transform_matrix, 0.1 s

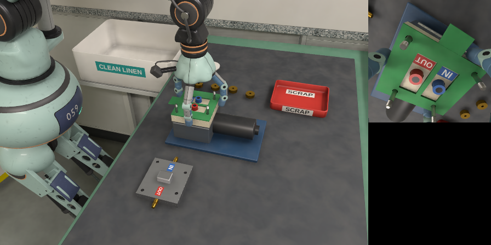R 450 -40 94, 1 0 -100, 11 99 0, 107, tips 0 -62 147, 54 30 147, -53 29 147. Base. Camera 595 -674 603, -21 73 -66, 97 23 -6
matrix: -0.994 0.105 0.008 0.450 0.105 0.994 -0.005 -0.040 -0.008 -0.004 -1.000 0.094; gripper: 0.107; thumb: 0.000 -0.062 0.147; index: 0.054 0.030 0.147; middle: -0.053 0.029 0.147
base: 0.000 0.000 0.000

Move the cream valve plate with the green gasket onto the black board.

matrix: -0.994 0.105 0.008 0.450 0.105 0.994 -0.005 -0.040 -0.009 -0.004 -1.000 0.101; gripper: 0.092; thumb: 0.000 -0.052 0.147; index: 0.038 0.022 0.147; middle: -0.037 0.022 0.147
